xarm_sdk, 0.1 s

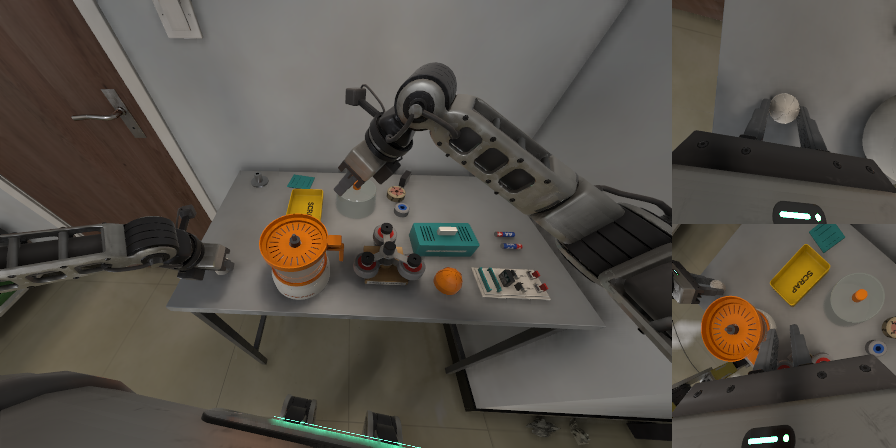R 464 50 1031, 18 48 -86, 90 -43 -5, 18. L 350 333 841, 34 3 -94, 10 -99 0, 38. Base. Head 9 49. Camera 117 12 1316, 65 10 -75, 16 -99 0
right.set_servo_cartesian([464.0, 49.8, 1031.2, -176.8, -30.5, 62.9])
right.set_gripper_position(139)
left.set_servo_cartesian([349.6, 333.4, 840.5, -180.0, -19.9, 5.8])
left.set_gripper_position(292)
base.move(0.0, 0.0, 0.0)
head.move(9.0, 49.0)

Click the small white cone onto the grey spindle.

right.set_servo_cartesian([469.7, 28.0, 1034.2, -177.6, -30.4, 54.9])
left.set_servo_cartesian([349.5, 333.4, 840.4, -180.0, -19.9, 5.8])
left.set_gripper_position(196)
